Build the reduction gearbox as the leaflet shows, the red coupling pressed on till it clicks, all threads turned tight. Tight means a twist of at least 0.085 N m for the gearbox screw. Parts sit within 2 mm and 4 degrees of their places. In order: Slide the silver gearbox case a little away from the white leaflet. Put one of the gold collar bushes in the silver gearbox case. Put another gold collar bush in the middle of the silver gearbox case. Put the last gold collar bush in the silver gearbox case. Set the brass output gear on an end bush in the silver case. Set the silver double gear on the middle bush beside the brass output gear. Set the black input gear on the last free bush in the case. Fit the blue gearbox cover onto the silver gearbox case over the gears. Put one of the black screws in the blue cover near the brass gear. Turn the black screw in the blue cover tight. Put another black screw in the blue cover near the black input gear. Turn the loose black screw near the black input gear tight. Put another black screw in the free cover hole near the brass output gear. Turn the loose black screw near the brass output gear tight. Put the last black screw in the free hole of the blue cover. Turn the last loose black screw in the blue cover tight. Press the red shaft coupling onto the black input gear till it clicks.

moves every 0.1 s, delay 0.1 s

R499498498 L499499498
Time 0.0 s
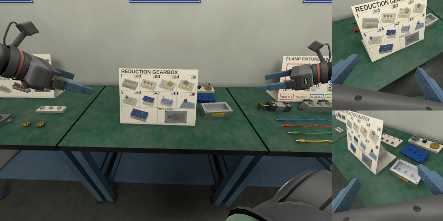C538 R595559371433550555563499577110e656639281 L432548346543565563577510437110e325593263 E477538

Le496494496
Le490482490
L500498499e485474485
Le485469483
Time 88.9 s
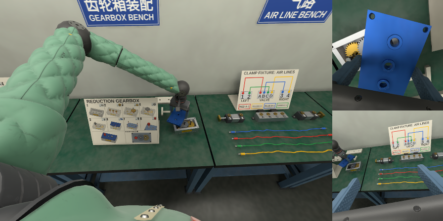C547 R663557279483550585598499520110e653637171 L520667391499600500417499556094e413544381 E516547

Re504500501 L508498477500536500500e514501503
L509496479500535500500e516497503
L509496477500534500500e517497503
L508500476500531500500e517501503
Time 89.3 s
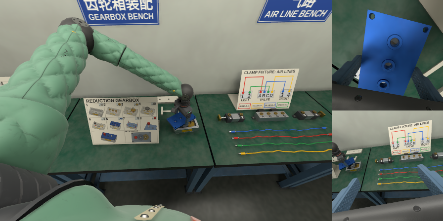C547 R663556280483550585598499520110e653636171 L524666382499600500456499590094e418543382 E516547

L508499476500523500500e515503502
Re503498501 L507498479500513500500e515502502
L503500487499505500500e510503502
Re500496500
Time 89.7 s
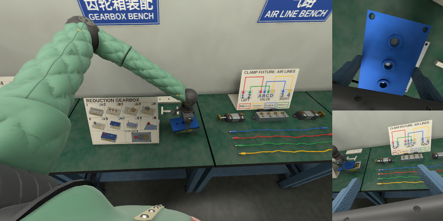C547 R663556280483550585598499520110e653635171 L527666373499600500483499599094e422541383 E516547

hold
hold
L500495500501501499500
hold
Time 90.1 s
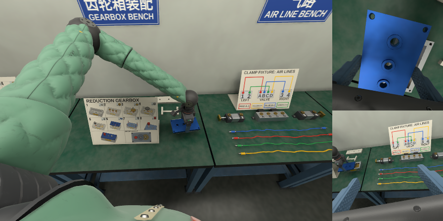C547 R663556280483550585598499520110e654636171 L527666373499600500483500599094e422542383 E516547

L500498502500500500500
L502499510
L503501516500500500500
L504501520e509503501
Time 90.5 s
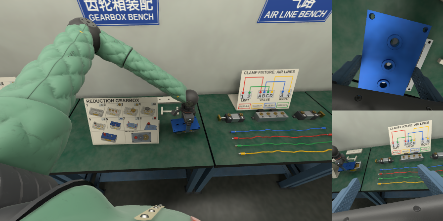C547 R663556280483550585598499520110e654636171 L528666375499600500484500599094e422543383 E516547

L505500522
L505500522
L504502518
L502506514
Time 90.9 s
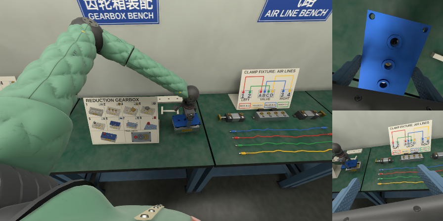C547 R663555280483550585598499520110e655635171 L531667385499600500484500599094e425543383 E516547

L501509507
L500509502
L499509500
L499508500
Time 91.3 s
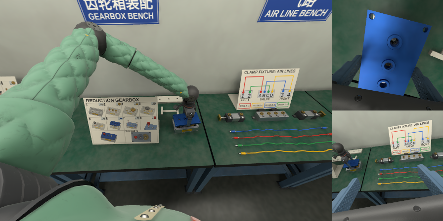C547 R663555280483550585598499520110e655635171 L532671387499600500484500599094e426547384 E516547

L499508499
L499508499
L499505499
L499501499
